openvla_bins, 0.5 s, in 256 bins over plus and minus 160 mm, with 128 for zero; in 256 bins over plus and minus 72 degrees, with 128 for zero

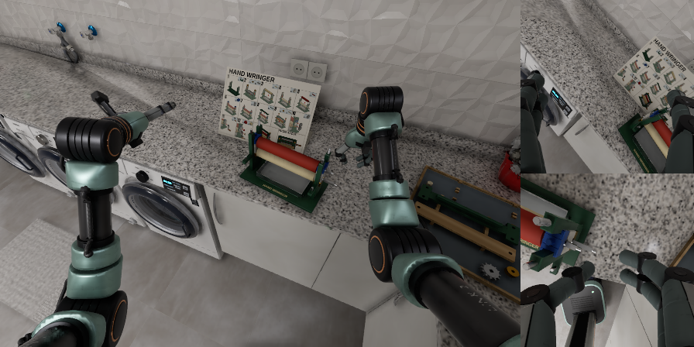R 280 -39 735, 7 50 86, 100 2 -9, 26, tips 0 -22 145, 12 21 147, -12 21 146. L -287 -132 609, -7 -34 94, 87 -48 -11, 126, tips 0 75 145, 12 -74 147, -12 -74 147. Base. Head 0 49. Camera 757, 0 -66 -75

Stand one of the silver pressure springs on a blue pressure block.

194 177 129 118 91 82 61 128 128 128 128 128 128 128 128 128 128 128 128 128 128 128 255 128 128 128 128 128 128 128 128 128 128 128 128 128 128
